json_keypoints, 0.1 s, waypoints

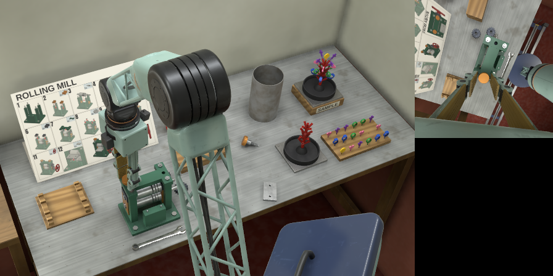R 33 -600 195, 0 0 -100, -17 99 0, 42. Base. Camera 411 469 1611, -34 -58 -74, -88 47 4
{"arm": {"points": [33.0, -599.6, 315.4, 38.2, -630.2, 195.4, 27.7, -568.8, 195.5]}, "base": [0.0, 0.0, 0.000]}

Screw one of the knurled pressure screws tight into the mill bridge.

{"arm": {"points": [33.0, -599.6, 315.1, 48.1, -626.7, 195.1, 17.7, -572.3, 195.1]}, "base": [0.1, -0.1, 0.000]}
